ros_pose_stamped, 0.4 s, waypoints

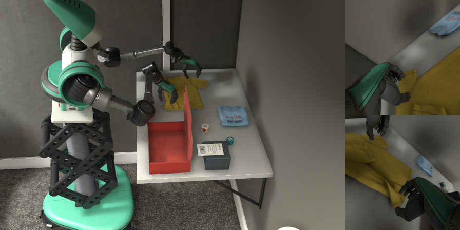R 462 83 52, -10 0 -100, 99 -13 -10, 40, tips 14 19 124, 22 73 127, 3 75 126, -13 70 121, -28 73 110. L 648 273 61, 14 -2 -99, -98 13 -14, 42, tips 15 -18 124, 21 -75 126, 4 -76 125, -13 -76 122, -27 -78 109. Base. Camera 142 -1758 1381, 15 78 -61, 98 -19 0
right_pose: {position: {x: 0.4624, y: 0.0834, z: 0.0521}, orientation: {x: -0.749, y: -0.660, z: 0.036, w: 0.033}}
right_gripper: {position: 0.0398}
right_thumb: {thumb_x: 0.0137, thumb_y: 0.0189, thumb_z: 0.1240}
right_index: {index_x: 0.0225, index_y: 0.0727, index_z: 0.1266}
right_middle: {middle_x: 0.0027, middle_y: 0.0747, middle_z: 0.1262}
right_ring: {ring_x: -0.0126, ring_y: 0.0699, ring_z: 0.1214}
right_little: {little_x: -0.0277, little_y: 0.0726, little_z: 0.1100}
left_pose: {position: {x: 0.6479, y: 0.2726, z: 0.0606}, orientation: {x: -0.656, y: 0.751, z: -0.055, w: 0.047}}
left_gripper: {position: 0.0421}
left_thumb: {thumb_x: 0.0149, thumb_y: -0.0183, thumb_z: 0.1244}
left_index: {index_x: 0.0208, index_y: -0.0751, index_z: 0.1256}
left_middle: {middle_x: 0.0038, middle_y: -0.0757, middle_z: 0.1253}
left_ring: {ring_x: -0.0126, ring_y: -0.0760, ring_z: 0.1217}
left_little: {little_x: -0.0274, little_y: -0.0776, little_z: 0.1091}
base: {forward: 0.0000, left: 0.0000, turn_left: 0.000}

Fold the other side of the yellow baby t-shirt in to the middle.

right_pose: {position: {x: 0.4651, y: 0.0972, z: 0.0561}, orientation: {x: -0.749, y: -0.659, z: -0.036, w: -0.047}}
right_gripper: {position: 0.0418}
right_thumb: {thumb_x: 0.0147, thumb_y: 0.0189, thumb_z: 0.1243}
right_index: {index_x: 0.0210, index_y: 0.0745, index_z: 0.1258}
right_middle: {middle_x: 0.0039, middle_y: 0.0745, middle_z: 0.1254}
right_ring: {ring_x: -0.0126, ring_y: 0.0750, ring_z: 0.1213}
right_little: {little_x: -0.0276, little_y: 0.0766, little_z: 0.1090}
left_pose: {position: {x: 0.6474, y: 0.2719, z: 0.0601}, orientation: {x: -0.656, y: 0.751, z: -0.059, w: 0.051}}
left_gripper: {position: 0.0427}
left_thumb: {thumb_x: 0.0149, thumb_y: -0.0177, thumb_z: 0.1246}
left_index: {index_x: 0.0208, index_y: -0.0758, index_z: 0.1257}
left_middle: {middle_x: 0.0038, middle_y: -0.0759, middle_z: 0.1254}
left_ring: {ring_x: -0.0125, ring_y: -0.0751, ring_z: 0.1217}
left_little: {little_x: -0.0273, little_y: -0.0777, little_z: 0.1091}
base: {forward: -0.0001, left: 0.0002, turn_left: 0.000}
